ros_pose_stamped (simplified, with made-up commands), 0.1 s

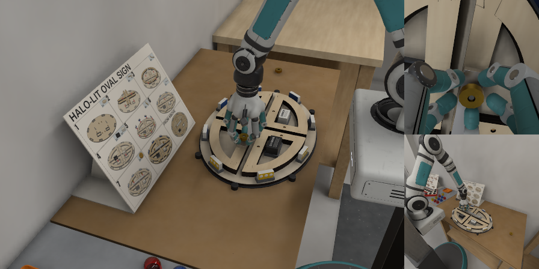R 434 -105 59, 0 0 -100, 68 -73 0, 35, tips 0 -26 146, 24 -8 146, 15 21 146, -15 21 147, -24 -8 147. Base. Camera 292 849 786, 22 -77 -60, -96 -27 -1
pose: {position: {x: 0.4339, y: -0.1053, z: 0.0591}, orientation: {x: 0.931, y: 0.364, z: 0.000, w: 0.001}}
gripper: {position: 0.0354}
thumb: {thumb_x: 0.0000, thumb_y: -0.0256, thumb_z: 0.1463}
index: {index_x: 0.0240, index_y: -0.0079, index_z: 0.1463}
middle: {middle_x: 0.0149, middle_y: 0.0209, middle_z: 0.1464}
ring: {ring_x: -0.0151, ring_y: 0.0208, ring_z: 0.1465}
little: {little_x: -0.0241, little_y: -0.0080, little_z: 0.1467}
base: {forward: 0.0000, left: 0.0000, turn_left: 0.000}

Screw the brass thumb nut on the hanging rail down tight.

pose: {position: {x: 0.4334, y: -0.1053, z: 0.0593}, orientation: {x: 0.826, y: 0.564, z: 0.000, w: 0.000}}
gripper: {position: 0.0353}
thumb: {thumb_x: 0.0000, thumb_y: -0.0253, thumb_z: 0.1465}
index: {index_x: 0.0250, index_y: -0.0073, index_z: 0.1464}
middle: {middle_x: 0.0149, middle_y: 0.0208, middle_z: 0.1465}
ring: {ring_x: -0.0151, ring_y: 0.0207, ring_z: 0.1466}
little: {little_x: -0.0244, little_y: -0.0073, little_z: 0.1467}
base: {forward: 0.0001, left: 0.0001, turn_left: 0.000}
